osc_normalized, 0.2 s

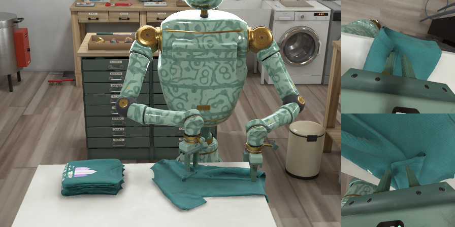R 335 -58 822, -1 0 -100, 69 -72 -1, 36. L 392 188 803, 0 1 -100, 100 -2 0, 19. Base. Camera 2121 -178 1803, -92 2 -38, 2 100 1

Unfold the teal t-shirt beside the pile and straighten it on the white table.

[0.000, -0.002, -0.030, 0.000, 0.000, 0.000, 0.34, -0.015, 0.000, -0.004, -0.001, 0.007, 0.001, 0.52, 0.000, 0.000, 0.000]
